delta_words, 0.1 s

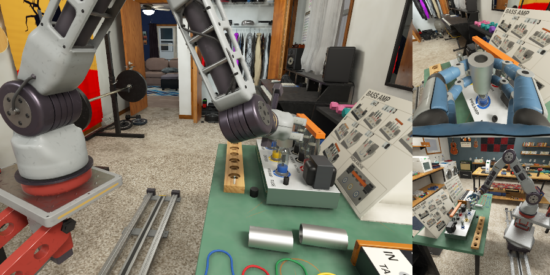R 217 192 627, 57 29 77, 80 0 -60, 34, tips 18 -24 146, 18 25 146, -18 25 146, -18 -25 146. Camera 391, 0 34 94, 100 -1 0

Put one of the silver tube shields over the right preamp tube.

R down 11 near 2 close 15t500523491i500467485m500465484r500535484
